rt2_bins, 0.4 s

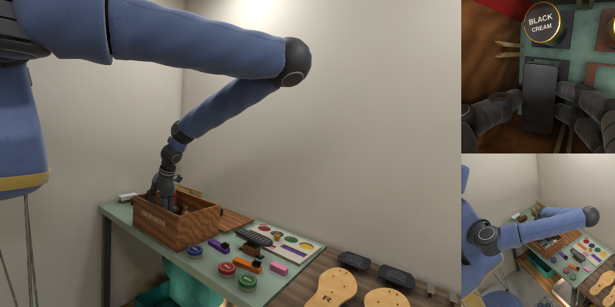R 564 -26 59, 6 35 -93, -7 -93 -36, 37, tips 0 -29 176, 15 30 178, -15 30 178. Base. Camera -38 -796 421, 81 57 -11, 58 -81 7

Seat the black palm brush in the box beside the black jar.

0 128 129 124 128 128 128 219 128 128 128 128 128 128 128 128 128 128 128 128
